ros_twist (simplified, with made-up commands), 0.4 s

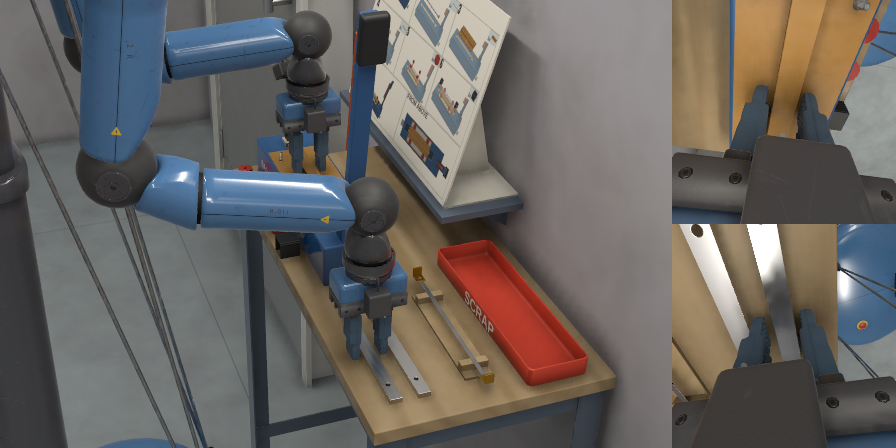R 303 -316 13, 0 0 -100, -99 17 0, 30. L 413 64 85, 0 0 -100, -99 17 0, 29. Base. Camera -326 -1362 974, 41 74 -53, 88 -48 0

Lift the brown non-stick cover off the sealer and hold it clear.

right_twist: {linear: {x: 0.000, y: 0.000, z: 0.008}, angular: {x: 0.00, y: 0.00, z: 0.00}}
right_gripper: {position: 0.030}
left_twist: {linear: {x: 0.000, y: 0.000, z: 0.012}, angular: {x: 0.00, y: 0.00, z: 0.00}}
left_gripper: {position: 0.009}
cmd_vel: {linear: {x: 0.000, y: 0.000}, angular: {z: 0.000}}
